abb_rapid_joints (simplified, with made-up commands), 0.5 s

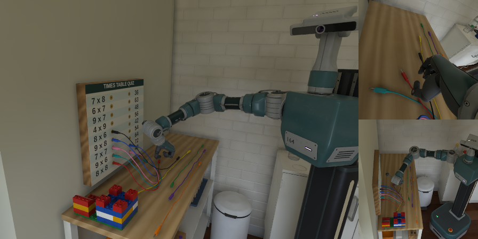R joints 81 54 -100 78 -103 107 7, 492 -422 38, 13 -21 -97, -92 -38 -3, 10, tips 17 29 106, 18 65 108, 6 43 74, -10 40 66, -22 39 59. Torso joints 590. Base. Camera 667 543 511, -24 -93 -26, -97 24 5
MoveAbsJ [80.7,54.1,-100.5,77.6,-102.7,107.1,6.8], v10, fine, tool0;
g_MoveTo 10.5;
Set_thumb [17.5,28.7,106.3];
Set_index [17.6,64.9,107.9];
Set_middle [6.2,43.5,74.2];
Set_ring [-9.8,40.4,66.2];
Set_little [-21.7,39.2,59.2];
Set_torso [590.4];
Set_base [0.0,0.0,0.0];

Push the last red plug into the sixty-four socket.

MoveAbsJ [79.0,51.9,-101.0,73.8,-102.4,106.9,6.4], v40, fine, tool0;
g_MoveTo 10.7;
Set_thumb [17.6,27.9,106.3];
Set_index [17.6,64.7,107.8];
Set_middle [6.2,43.7,73.7];
Set_ring [-9.7,39.9,66.0];
Set_little [-21.5,39.2,59.2];
Set_base [0.2,-0.1,0.0];
